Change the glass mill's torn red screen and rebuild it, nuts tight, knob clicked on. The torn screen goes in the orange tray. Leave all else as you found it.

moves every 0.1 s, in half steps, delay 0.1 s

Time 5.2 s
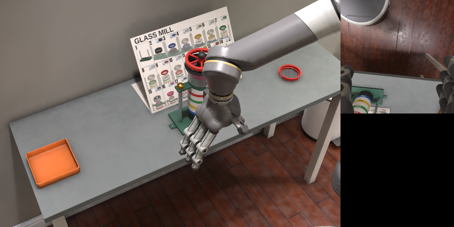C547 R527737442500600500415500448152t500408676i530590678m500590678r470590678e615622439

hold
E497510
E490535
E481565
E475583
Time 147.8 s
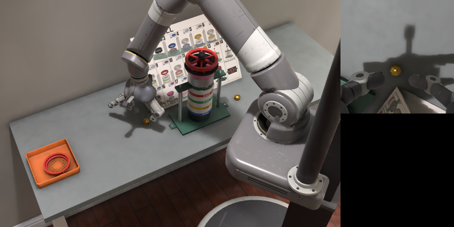C547 R469797525500600500416500554037t500468658i530624658m500528659r470621660e516644499

R503506503t500501497
R508516507
R509528510
R509534510t500503499
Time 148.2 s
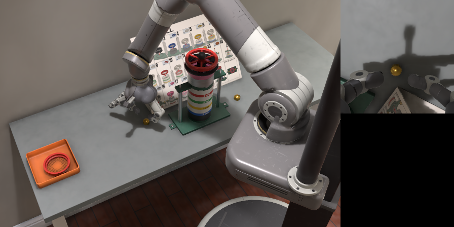C547 R470798526500600500416500554038t500466658i530625656m500528660r470624657e515645500

R506536506t500502500
R503532503
R502522501
hold
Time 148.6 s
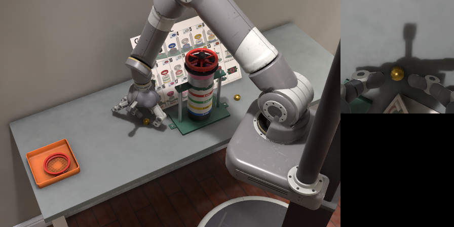C547 R471806528500600500416500554036t500469658i530625656m500528660r470625657e512650504

hold
R500500500
hold
Rt500507500m500493500
Rt500512500m500488500
Rm500488500
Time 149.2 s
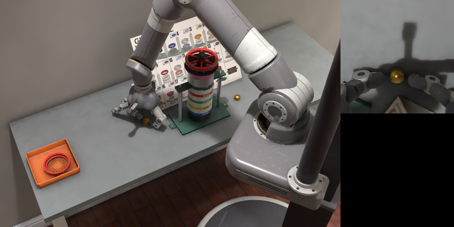C547 R471807528500600500416500554034t500470658i530625656m500527660r470625657e512651504

Rt500509500m500495500
Rt500497500
Rt500497498i500497502m500496497r500498502
Rt500498498i500493506m500493496r500493506
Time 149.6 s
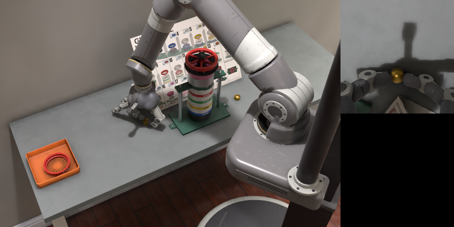C547 R471807527500600500416500554018t500478659i530625656m500519661r470625657e512651504

Ri500493506m500496498
Rt500503499i500493506m500495499r500493506
Rt500504499i500492506m500495499r500492506
R500496500t500505499i500492506m500494498r500492506
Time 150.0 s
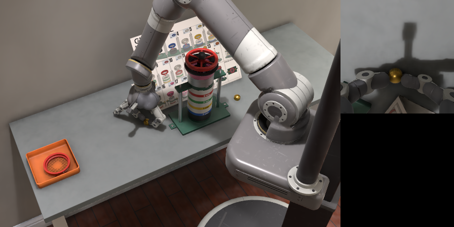C547 R471807528500600500416500554018t500475657i530618662m500516659r470618663e512651504

R500488500t500506498i500492505m500492497
R500472500i500492505r500493504
R500456500i500492505m500491496r500494504
R506434500i500492505r500494504
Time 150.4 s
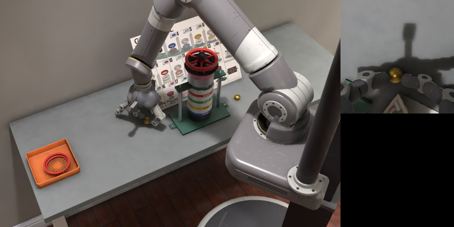C547 R471804528500600500416500554017t500476658i530608669m500516660r470610669e513649503

R517410500500504500500i500492505r500493504
R530392498500508500500i500494503r500496502
R548386496498510499500
R558388497498510499500i500498501r500498501
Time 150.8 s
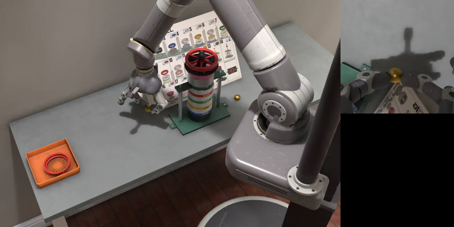C547 R475785528499600501418499557017t500476658i530599675m500516660r470602674e524636496

R563390497499510497500i500497501r500497501
R563402497499510497500
R554422496499510497500r500497501
R551450499i500499500r500496502
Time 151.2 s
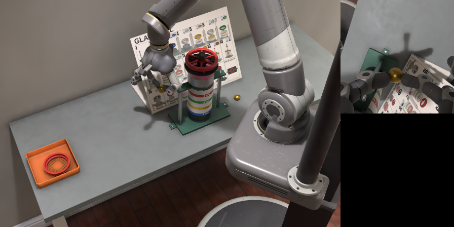C547 R488761527499600501422499563017t500476658i530596676m500516660r470599675e544622484

R556480499499502497500
R554500498
R540506500
R523504500
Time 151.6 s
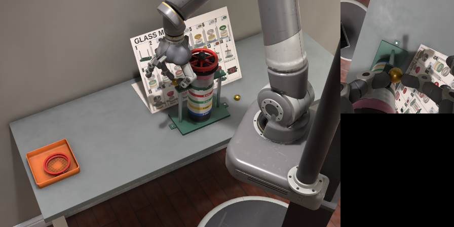C547 R500755526499600501424499565017t500476658i530594676m500516660r470595676e554618478

R511502500
hold
hold
hold
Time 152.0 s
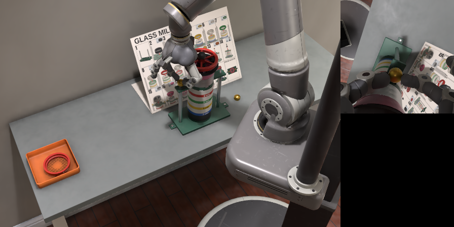C547 R503756526500600500424500565017t500476658i530594676m500516660r470595677e555617477

R497502501
R497504501
R497506501
R499506502
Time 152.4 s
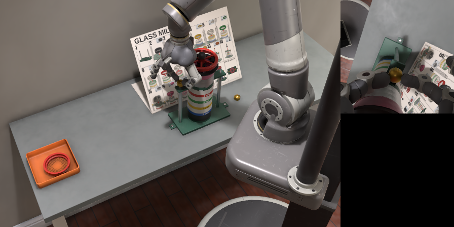C547 R503756526500600500424500565017t500476658i530594676m500516660r470595676e554618478

R500506500
R500506500
R500504500
R500504500
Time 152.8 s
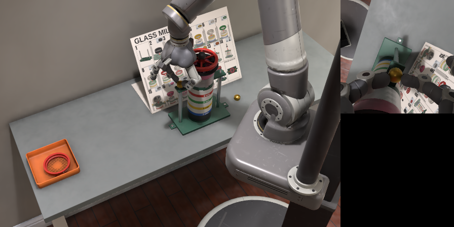C547 R503758527500600500424500565017t500476658i530594676m500516660r470595677e553618479

hold
hold
hold
R500502500500502500500
R500504500500504500500
